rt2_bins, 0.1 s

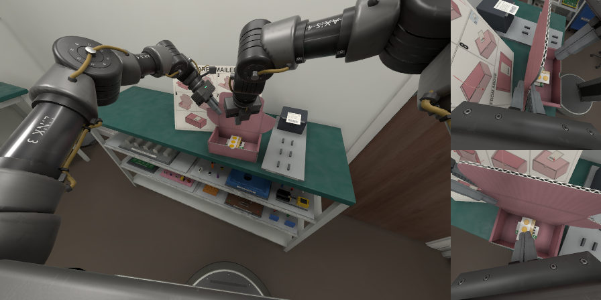R 609 11 153, 41 10 -91, 30 -95 3, 0. L 691 93 145, -11 -66 -74, -98 18 -1, 10. Base. Head 6 46. Camera 131 8 484, 70 7 -71, 11 -99 0

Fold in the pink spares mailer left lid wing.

0 128 126 135 128 126 153 254 127 128 128 128 126 128 255 128 128 128 128 128
